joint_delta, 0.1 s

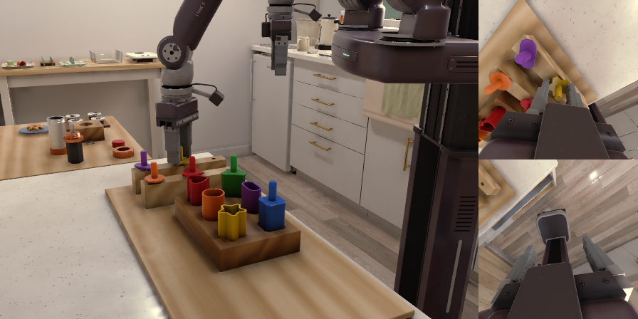R joints -22 9 21 135 0 16 22, 284 -99 241, 0 0 -100, 0 -100 0, 94. L joints -6 54 27 68 0 31 -19, 520 141 83, 0 0 -100, -42 -91 0, 36. Torso joints 834. Base. Camera 406 1091 397, -2 -95 -32, -100 2 1

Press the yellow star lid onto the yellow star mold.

L500499500501500501500464 B500500500
